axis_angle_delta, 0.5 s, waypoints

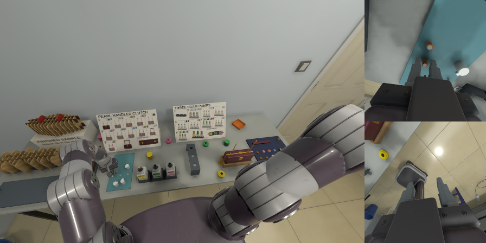R 113 -492 302, 0 -1 -100, -64 -76 0, 53. L 491 334 32, 0 0 -100, 17 -99 0, 22. Base. Camera 20 -20 914, 67 -17 -73, -24 -97 0

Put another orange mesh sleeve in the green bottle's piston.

right position: 0.0 0.0 0.0
left position: 0.0 0.0 0.0; rotation: 0.16 -0.98 0.08 0.1; gripper: 0.9
base: 0.0 0.0 0.0
